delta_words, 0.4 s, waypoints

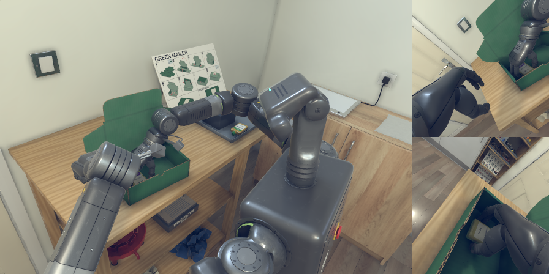R -155 653 661, 0 100 0, -75 0 -66, 55, tips 15 12 124, 24 83 125, 7 82 125, -10 43 56, -22 42 51. L -208 490 480, -14 98 16, 61 21 -76, 42, tips 15 -19 125, 23 -75 125, 6 -75 125, -10 -40 66, -22 -39 60. Base. Camera 1531, 5 56 82, 100 -9 0

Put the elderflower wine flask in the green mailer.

R up 5 open 2t500499500i500499500m500503500r500499501l500500500 L right 0t500499500m500500500r500500500l500500500 B500500500
